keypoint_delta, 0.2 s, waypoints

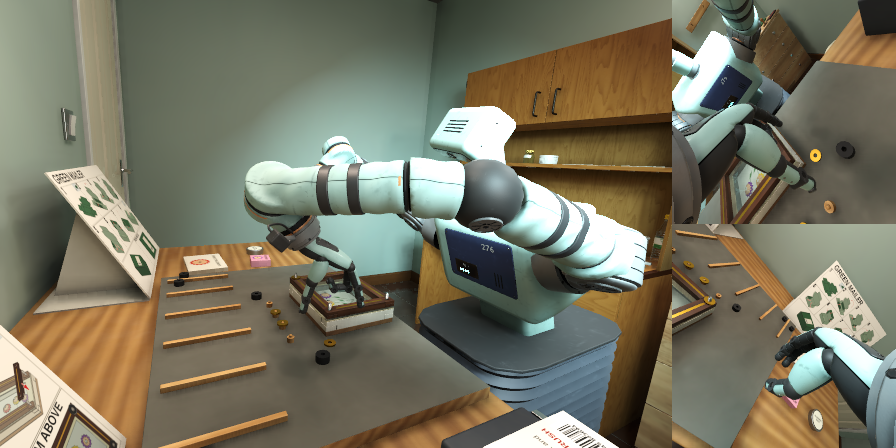R -77 157 843, 0 100 0, -90 -1 -43, 28, tips 13 19 104, 20 59 105, 5 60 105. L 6 226 494, 0 100 0, -96 0 -29, 57, tips 13 8 104, 13 -88 104, 5 -36 63. Base. Camera 1131, 1 19 98, 100 -5 0

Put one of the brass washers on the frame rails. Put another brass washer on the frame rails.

R500500500504500502496500498t500500500i500500500m500500500 L497500497516500509487500490t499488492i499514492m500500500 B500500500
